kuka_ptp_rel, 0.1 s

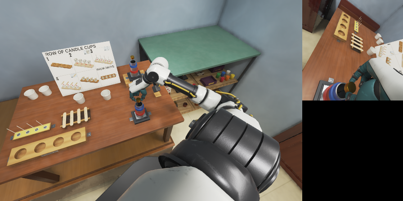R joints -1 53 120 71 -73 -24, 402 -315 175, -1 0 -100, 67 75 -1, 8, tips 13 31 123, 17 64 124, 7 44 70, -10 40 63, -21 39 56. Torso joints 445. Base. Head -45 52. Camera 45 -58 721, 44 -43 -79, -70 -71 0

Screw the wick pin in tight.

PTP_REL {A1 -1.22, A2 -3.34, A3 2.31, A4 -9.53, A5 -1.80, A6 9.97}
GRIP(0.0)
SET_thumb({thumb_x 0.1, thumb_y -2.4, thumb_z 1.8})
SET_index({index_x -0.5, index_y 2.8, index_z 2.5})
SET_ring({ring_x 0.0, ring_y -0.1, ring_z -1.4})
SET_little({little_x -0.2, little_y 0.1, little_z -1.1})
